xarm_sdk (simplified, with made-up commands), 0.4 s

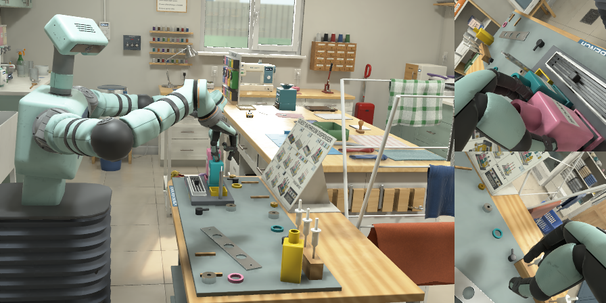R 499 -261 275, 0 0 -100, 94 34 0, 14, tips 13 21 104, 13 58 105, 5 36 62. L 552 293 152, 0 3 -100, 1 100 3, 45, tips 12 -8 104, 20 -65 105, 5 -65 105. Base. Camera 268 -1630 631, 17 96 -24, 99 -16 5
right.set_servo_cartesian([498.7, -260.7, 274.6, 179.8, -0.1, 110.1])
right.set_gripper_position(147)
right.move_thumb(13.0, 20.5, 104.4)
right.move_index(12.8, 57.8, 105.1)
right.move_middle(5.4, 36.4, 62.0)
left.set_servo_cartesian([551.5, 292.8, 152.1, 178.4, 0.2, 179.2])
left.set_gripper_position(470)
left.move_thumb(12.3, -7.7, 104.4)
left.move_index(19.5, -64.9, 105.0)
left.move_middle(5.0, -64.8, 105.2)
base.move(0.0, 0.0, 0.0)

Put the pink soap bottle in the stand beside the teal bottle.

right.set_servo_cartesian([498.6, -260.7, 274.7, 179.8, -0.1, 110.1])
right.set_gripper_position(148)
right.move_thumb(13.0, 20.6, 104.4)
right.move_index(12.8, 57.5, 105.1)
right.move_middle(5.4, 36.6, 61.4)
left.set_servo_cartesian([551.0, 292.1, 138.4, 178.4, 0.1, 179.7])
left.set_gripper_position(318)
left.move_thumb(13.8, -28.7, 101.5)
left.move_index(18.8, -55.6, 103.3)
left.move_middle(4.6, -53.2, 102.3)
